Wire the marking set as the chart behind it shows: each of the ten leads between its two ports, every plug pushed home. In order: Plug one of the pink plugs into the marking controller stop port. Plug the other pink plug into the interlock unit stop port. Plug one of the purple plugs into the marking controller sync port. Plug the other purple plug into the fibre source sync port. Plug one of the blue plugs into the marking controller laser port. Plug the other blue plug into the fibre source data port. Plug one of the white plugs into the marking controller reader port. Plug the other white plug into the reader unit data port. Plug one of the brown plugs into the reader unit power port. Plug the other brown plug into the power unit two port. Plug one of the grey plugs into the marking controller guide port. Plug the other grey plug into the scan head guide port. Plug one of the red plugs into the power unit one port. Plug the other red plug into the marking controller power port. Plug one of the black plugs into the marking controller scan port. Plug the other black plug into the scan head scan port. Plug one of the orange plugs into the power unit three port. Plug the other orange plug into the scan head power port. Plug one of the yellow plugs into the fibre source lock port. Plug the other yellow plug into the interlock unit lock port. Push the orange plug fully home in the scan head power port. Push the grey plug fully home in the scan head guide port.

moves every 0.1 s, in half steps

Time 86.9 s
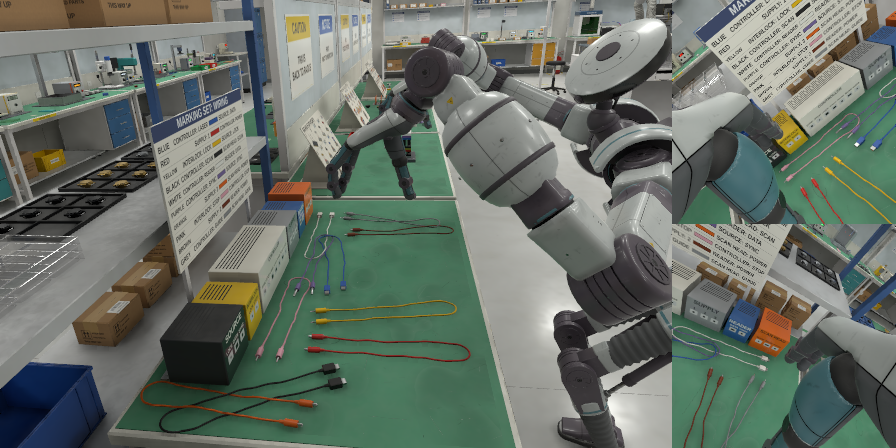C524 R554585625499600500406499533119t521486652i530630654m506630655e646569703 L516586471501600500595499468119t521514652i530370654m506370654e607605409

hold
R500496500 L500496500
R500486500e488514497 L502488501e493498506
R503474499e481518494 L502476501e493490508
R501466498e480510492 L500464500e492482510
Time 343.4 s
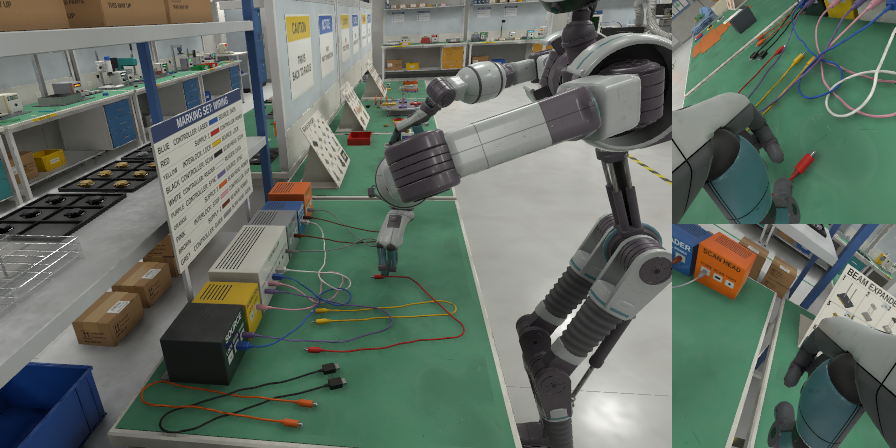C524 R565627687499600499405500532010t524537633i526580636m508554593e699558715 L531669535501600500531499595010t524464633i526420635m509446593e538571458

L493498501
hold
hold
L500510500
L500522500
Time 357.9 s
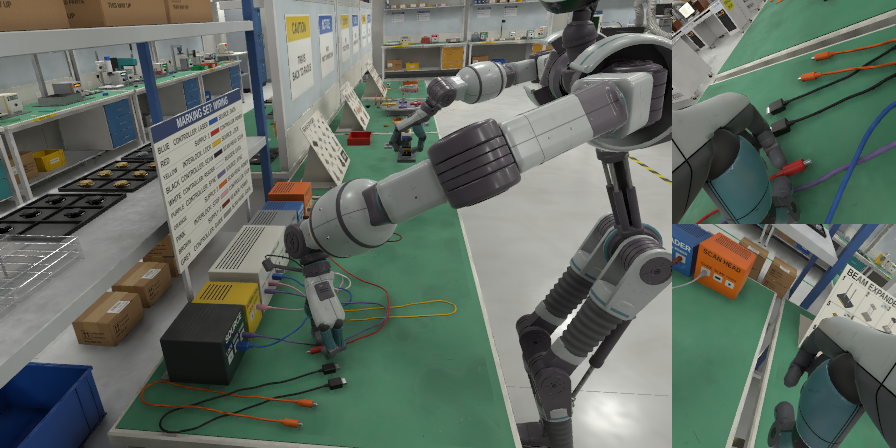C524 R565627687499600499405500532010t524537633i526580636m508554593e699558715 L488675460500600500457500590004t524462632i527430635m509446593e552561427

Li501505500
Li500505500
Li500505499
Lt500498501i500501500
Lt500495499i500502498m500500499
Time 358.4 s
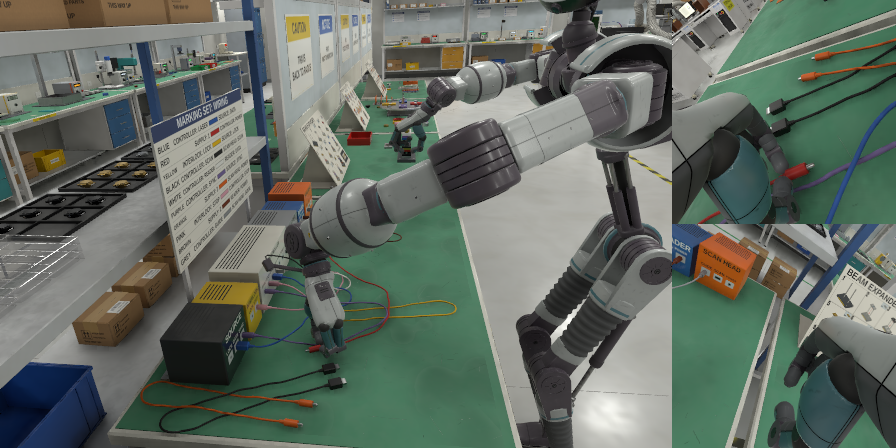C524 R565627687499600499405500532010t524537633i526580636m508554593e699558715 L488675460500600500457500590001t524462633i528436635m509446593e552561427

Lt500492498i501504497m500501496
L500500500t500492498i501506497
L501492498t500493498m500500496e499490502
L503478499m500500496e501482498
L502458501t501496500i501503499m500500496
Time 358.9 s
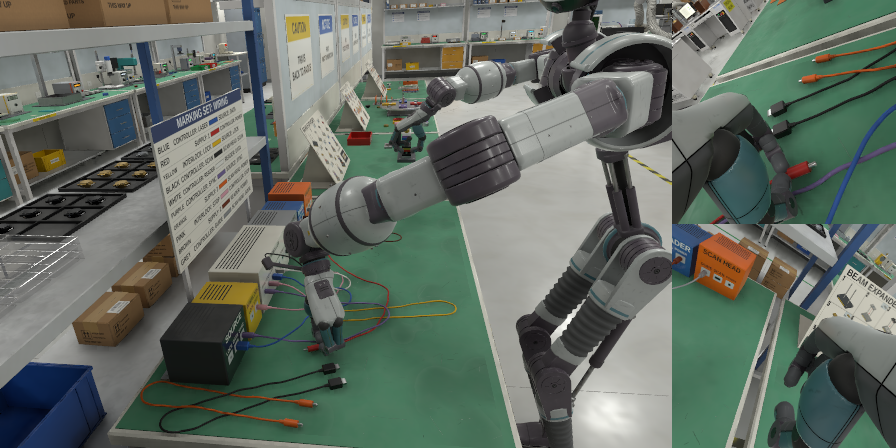C524 R565627687499600499405499531010t524537633i526580636m508554593e699557715 L488673460500600500457500590000t524458632i528438634m509446587e552559427

L503444508498502499500m500500496
L500428522498504499500m500500496
L502434548501508498500t500496499i500504498m500499497e493468508
L504454581501512498500t500495498i500504497e477476530
L504476603498516499500i500505497m500499498e465488550
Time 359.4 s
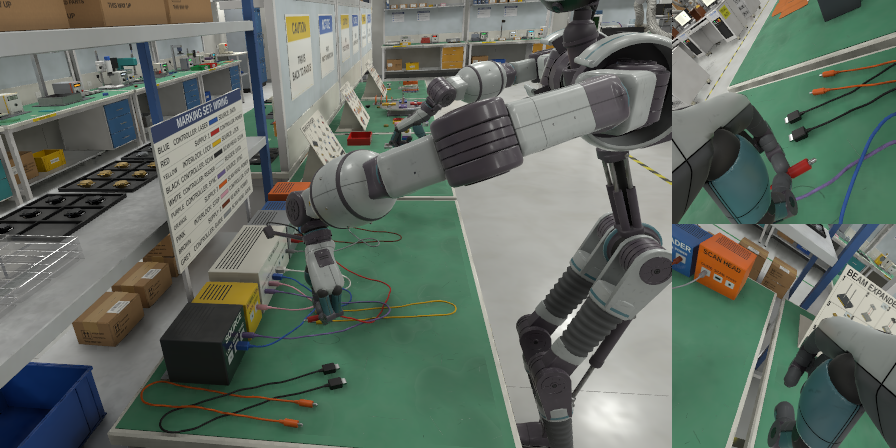C524 R565627687499600499405499532010t524537633i526580636m508554593e699557715 L489658469500600500462500592000t524457633i528438635m509445582e551552428

L504490614498516499500i501504497e463498559
L505494616500518500500t500496499i501504498e463502565
L506498614501518498500m500500501e463502569
L506498613501518498500e463504571
L506496614500518500500m500500502e466504575
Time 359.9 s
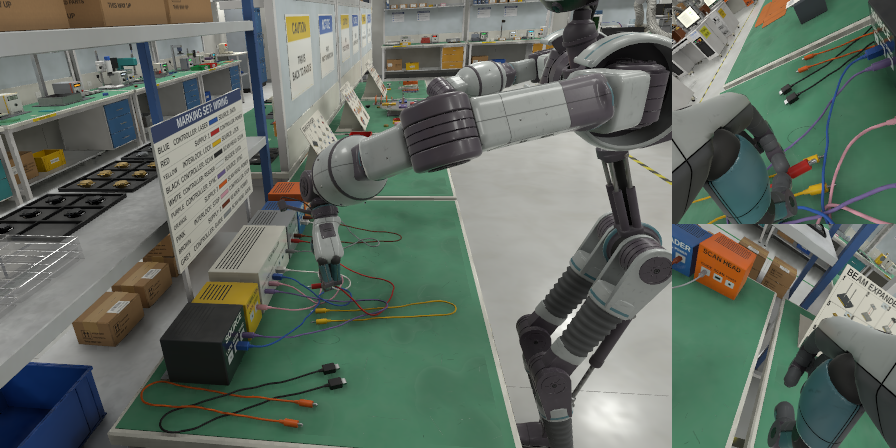C524 R565627687499600499405500532010t524537633i526580636m508554593e699557715 L490656499501600499477501597000t524457634i528438635m509445581e541552445

L505496616500518500500e469504578
L503494616502518501500e470502581
L505502612500516500500e472506586
L500504608496516500500e473510593
L489510592488514502500e476512602
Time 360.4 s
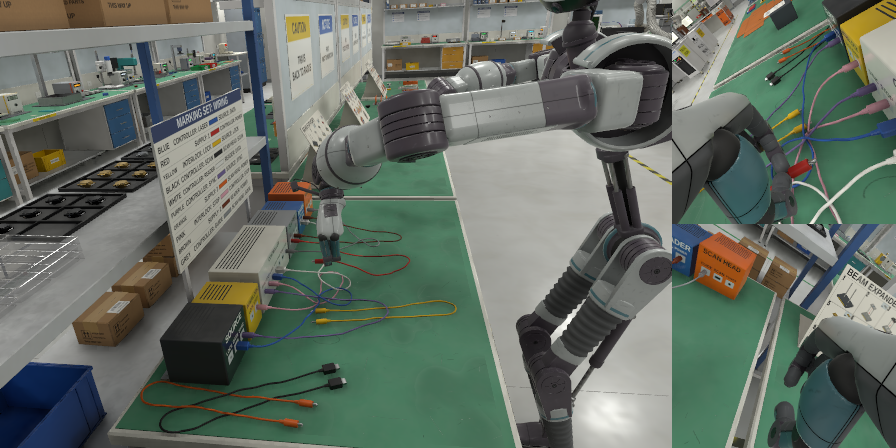C524 R565627687499600499405499532010t524537633i526580636m508554593e699557715 L491656528500600498492502600000t524457634i528438635m509445583e533553467

L480528565481510503500
L474532539479506504500t500496498
L475524518481502503500
L485514505488500502500
hold
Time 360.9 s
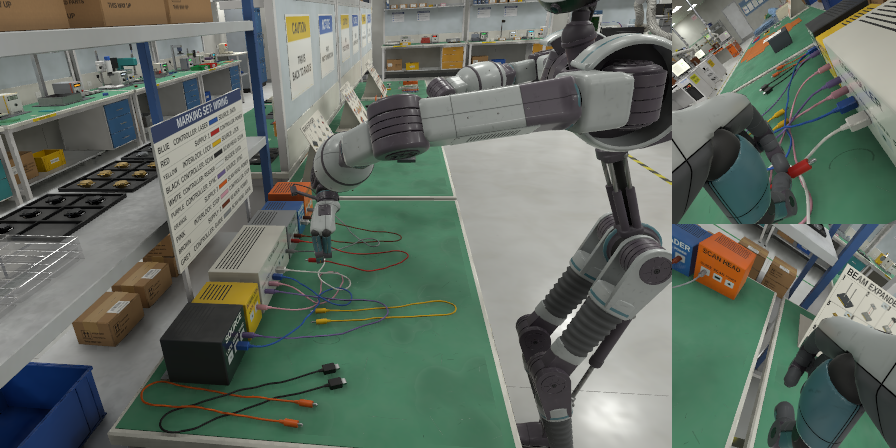C524 R565627687499600499405500532010t524537633i526580636m508554593e699558715 L485662537499598482497518598000t524457634i528438635m509445583e530559487

hold
hold
hold
L491502501500502500500
L480502501501506498500
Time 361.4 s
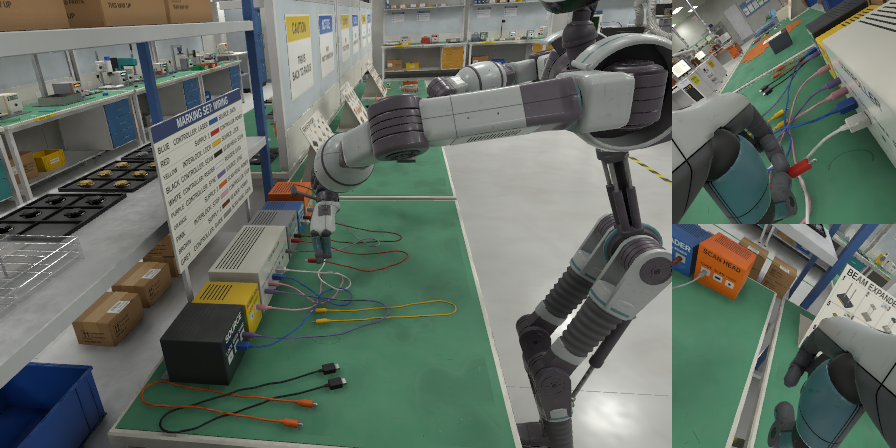C524 R565627687499600499405500532010t524537633i526580636m508554593e699558715 L485662537498598482498518598000t524457634i528438636m509445583e530559487

L468504500500510496500
L459504501500512494500
L458504502500512496500e500498522
L463504500500510496500t501495498i501505497m500500499
L474502500501508498500m500500498
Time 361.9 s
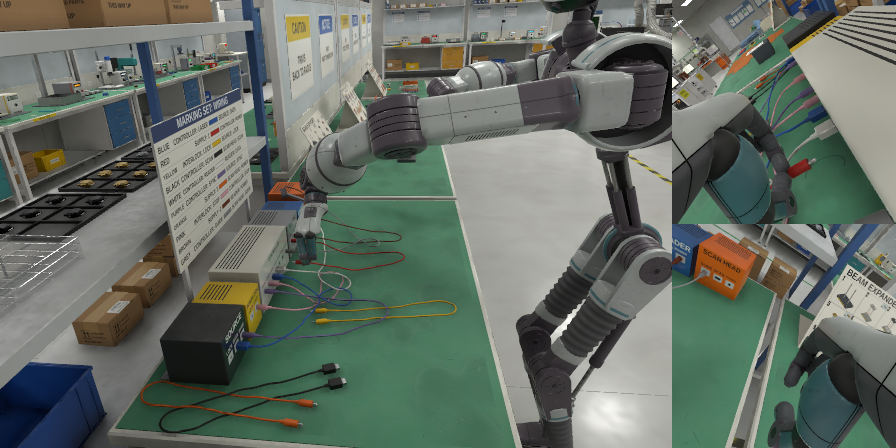C524 R565627687499600499405499532010t524537633i526580636m508554593e699557715 L476663537501598482507518598000t524457634i528438636m509445583e530559492

L486504498m500500497
L494498500500502500500t500496498i500504497
L497498501m500500501
hold
L500500500499500502500
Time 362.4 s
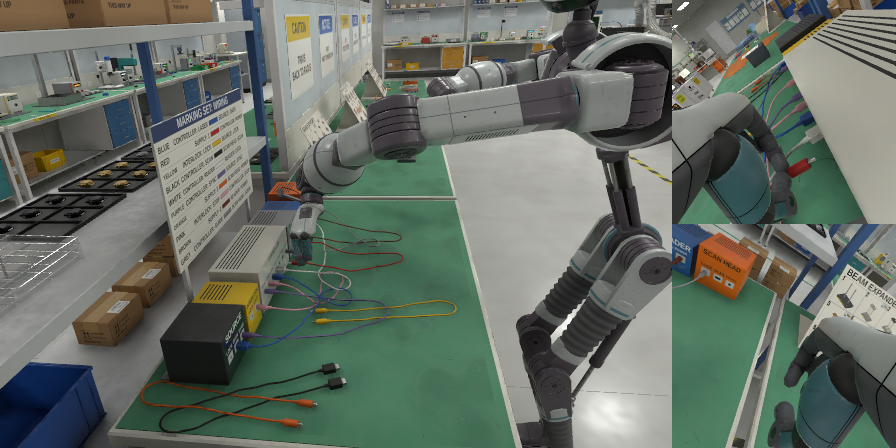C524 R565627687499600499405500532010t524537633i526580636m508554593e699557715 L473663537502598482510517598000t524457634i528437635m509445581e530560492

L500500500m500500501
hold
hold
L497500501
L493500501500502500500
L487500501501504498500
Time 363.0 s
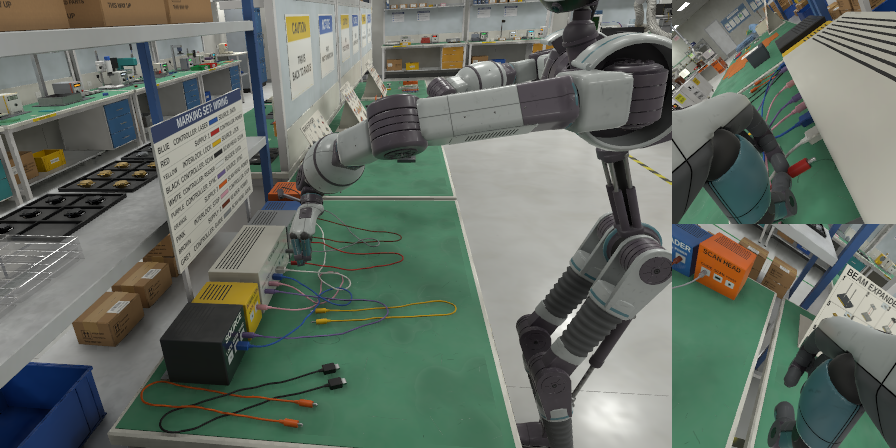C524 R565627687499600499405500532010t524537633i526580636m508554593e699557715 L473663537501598482510518598000t524457633i528437635m509445582e530560493

L480502501
L478502502500504500500
L478502502
L480498503
L483498504
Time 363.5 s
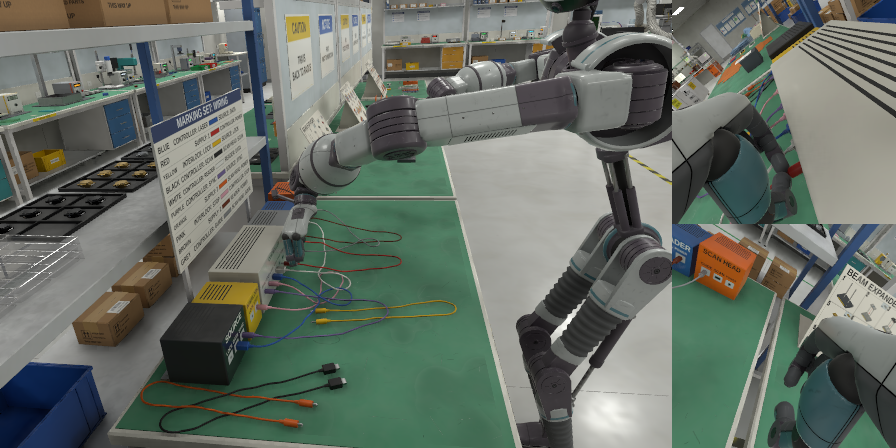C524 R565627687499600499405500532010t524537633i526580636m508554593e699557715 L467664538502598482513518598000t524457633i528437635m509445582e530561495

L488500504
L491502501
hold
hold
Lt501495498i501505497m500500499
Li501506497m500500498
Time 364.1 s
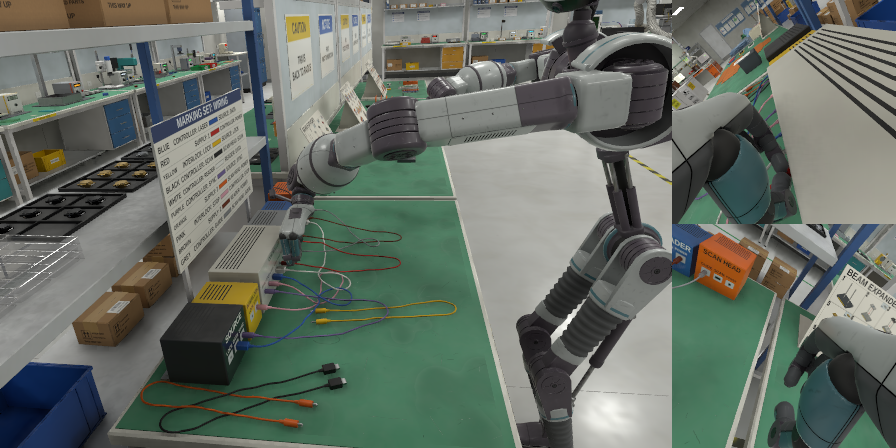C524 R565627687499600499405499532010t524537633i526580636m508554593e699557715 L466664538501598482513518598000t524456633i528437635m509445582e531561496

Lt501493497i501507495
L491500501t501489495i502510493
L482500501t502488494i503511492
L478500502m500500499e500498515
L477500504i502512492
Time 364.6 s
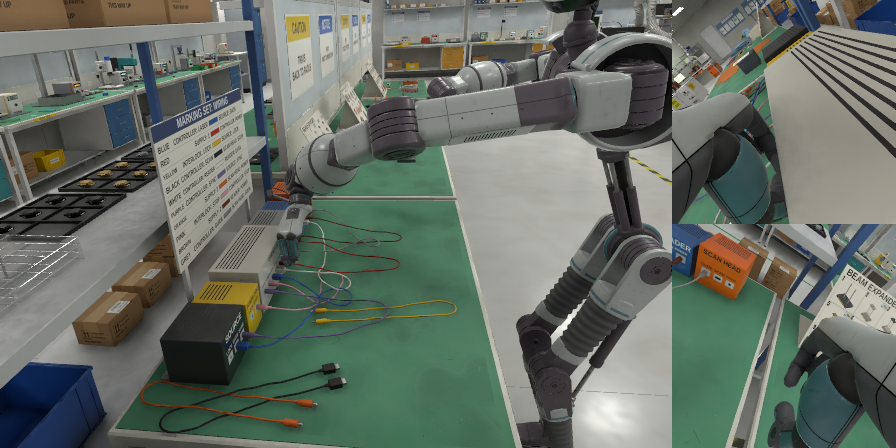C524 R565627687499600499405499532010t524537633i526580636m508554593e699557715 L464664538502598482513518598000t523456633i528437636m509445580e531562498

hold
hold
hold
hold
L487500501
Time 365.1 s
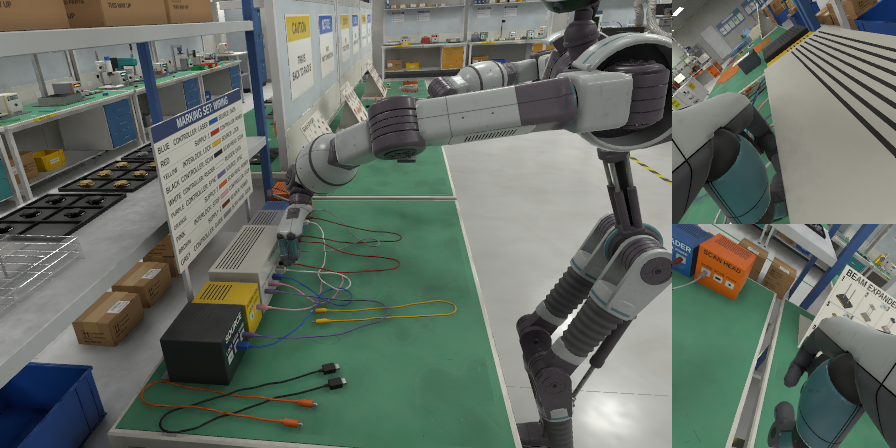C524 R565627687499600499405499531010t524537633i526580636m508554593e699558715 L464664539502598482513518598000t524456633i528437636m509445579e531562499

L492500499
L496500499
L501500498
L503500499
hold
Lt501492496i501509494m500499499
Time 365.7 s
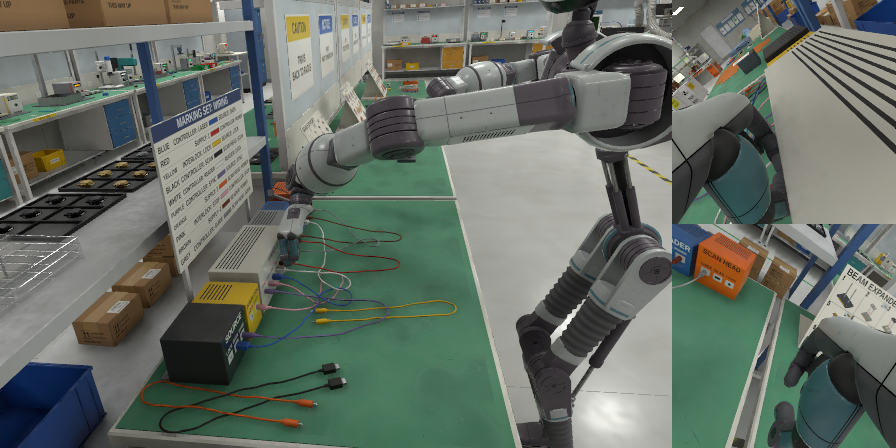C524 R565627687499600499405500532010t524537633i526580636m508554593e699557715 L464664538501598482513518598000t524456633i529437636m509445579e530561497

Lt501495498i501506496
Lt500494497
Lt500497498i499502497m500501503
Lt499502499i498492499m500502509
L500498500t499506500i497485500m500501508
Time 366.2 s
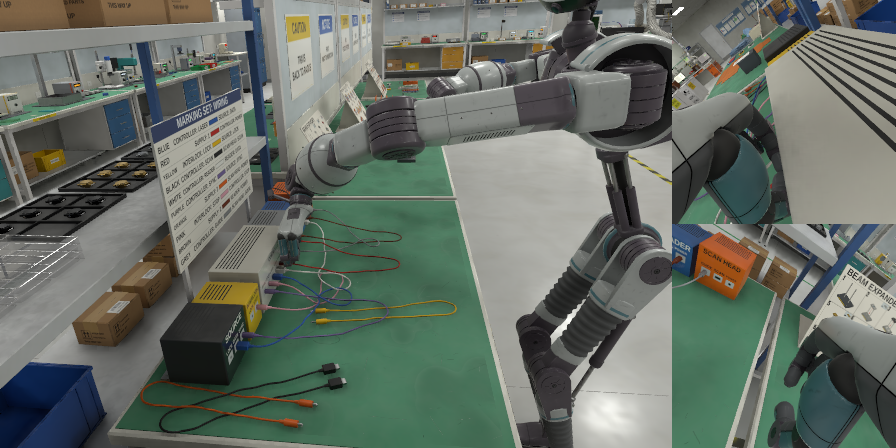C524 R565627687499600499405500532010t524537633i526580636m508554593e699558715 L465664538502598482513518598000t525456633i529436634m509445582e530561497

Lt499507501i497484501m500502510
Lt500505501i498490501m500500507
Lt500502500
hold
hold
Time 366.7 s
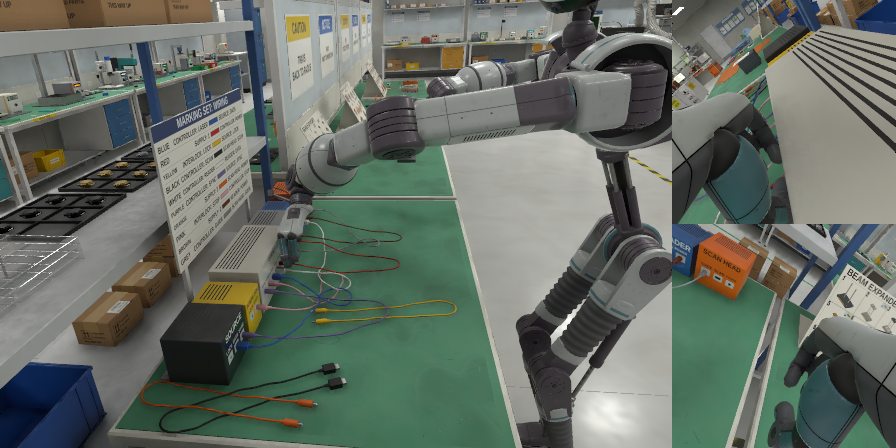C524 R565627687499600499405500532010t524537633i526580636m508554593e699558715 L465664538501598482513518598009t524463633i526421636m509446592e530561497

L504490500i500501500
L510480497502500501500
L523464496504500500500
L542454491509502499500e499454444
L568456480517506500500e505446401
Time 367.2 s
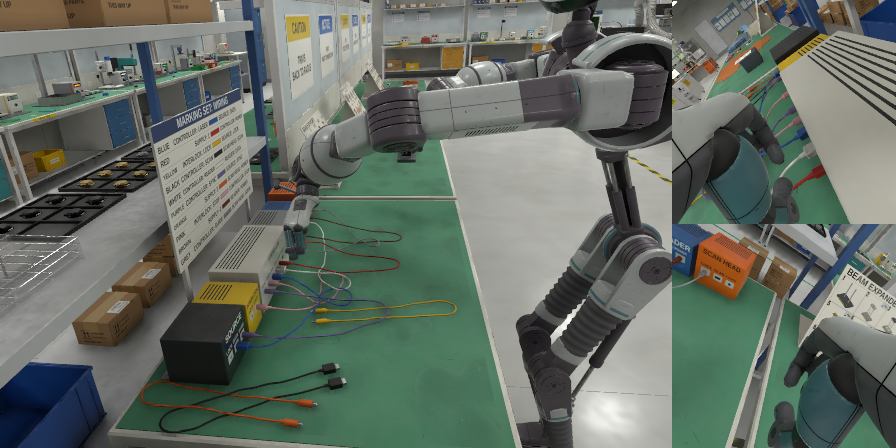C524 R565627687499600499405500532010t524537633i526580636m508554593e699558715 L469657538501599485513515598008t524463633i526422636m509446593e530555490

L586468463524516499500e515450366
L573486437523538496500e526456351
L540492417515560495500e536456353
L511498409506570496500e542462364
L495502410501574496500e549466373
